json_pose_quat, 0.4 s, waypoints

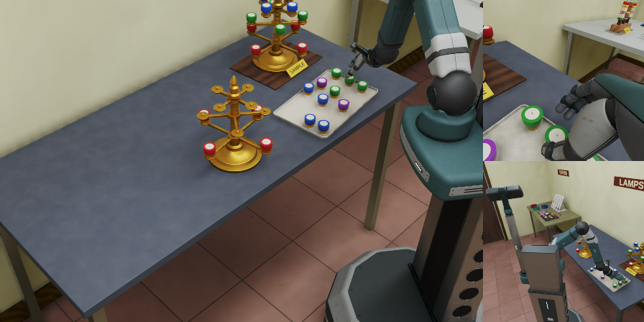R 128 -561 66, 46 -29 -84, -54 -84 -1, 44, tips 15 17 124, 24 76 125, 6 76 125. Base. Camera 755 1187 1240, -10 -74 -66, -99 14 0
{"arm": {"position": [0.128, -0.561, 0.066], "rotation": [0.077, 0.920, -0.270, 0.272], "gripper": 0.044, "thumb": [0.015, 0.017, 0.124], "index": [0.024, 0.076, 0.125], "middle": [0.006, 0.076, 0.125]}, "base": [0.000, 0.000, 0.000]}

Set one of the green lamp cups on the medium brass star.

{"arm": {"position": [0.125, -0.561, 0.039], "rotation": [0.079, 0.921, -0.271, 0.270]}}
